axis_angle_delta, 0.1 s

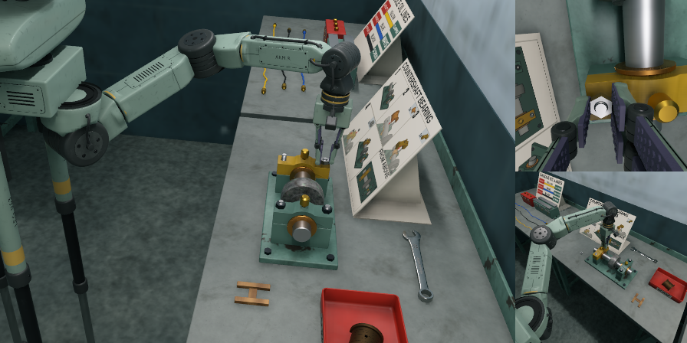R 799 106 988, 0 0 -100, -99 10 0, 19. Base. Camera 683 -1016 1651, -3 84 -55, 99 8 6

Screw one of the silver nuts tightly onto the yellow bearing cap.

position: 0.0 0.0 -0.1; rotation: 0.00 0.00 -1.00 30.0; gripper: 1.0
base: 0.0 0.0 0.0
